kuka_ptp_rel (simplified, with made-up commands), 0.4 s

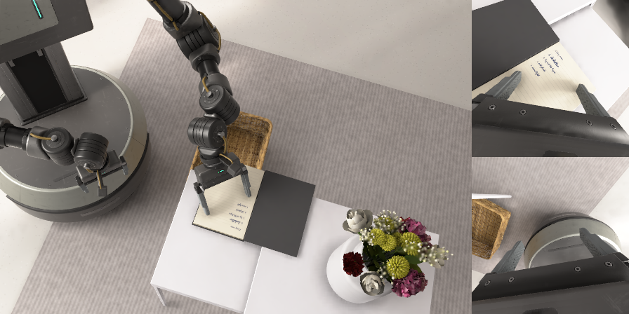R joints 5 -7 -50 86 -3 -95 53, 309 53 411, 0 0 -100, 0 -100 0, 110. L joints 10 28 -13 102 -39 -60 59, 558 309 533, 64 -3 -77, -5 -100 0, 110. Torso joints 501. Camera 872 53 1759, -31 25 -92, 48 87 8

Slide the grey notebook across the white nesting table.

R: PTP_REL {A1 -0.01, A2 0.05, A3 -0.08, A4 0.06, A5 0.02, A6 0.01, A7 0.07}
L: PTP_REL {A1 -0.98, A2 3.50, A3 11.67, A4 2.49, A5 -14.84, A6 8.84, A7 8.51}
L: GRIP(92.0)
